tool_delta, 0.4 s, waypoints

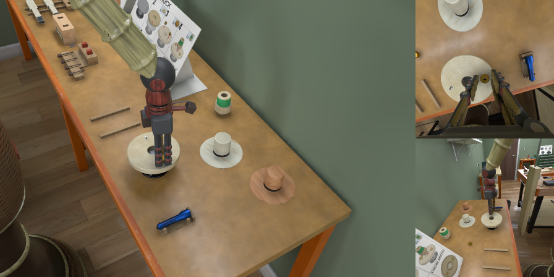R -85 843 754, 0 100 0, 26 0 -97, 32. Camera 1790, 4 71 70, 100 -5 0

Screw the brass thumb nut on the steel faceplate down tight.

R499500500500501454500
